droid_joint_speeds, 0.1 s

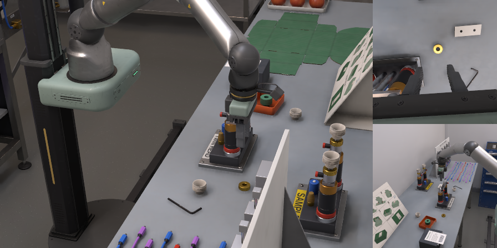R joints 14 52 -25 68 22 64 -40, 619 -297 154, 0 0 -100, 1 -100 0, 45. Torso joints 528. Base. Camera 940 -1644 999, -29 82 -50, 95 31 -4

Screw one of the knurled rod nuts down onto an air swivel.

[0.11, 0.37, 0.10, -0.11, 0.07, -0.27, -0.05, 0.59, 0.000, 0.000, 0.000, 0.00]
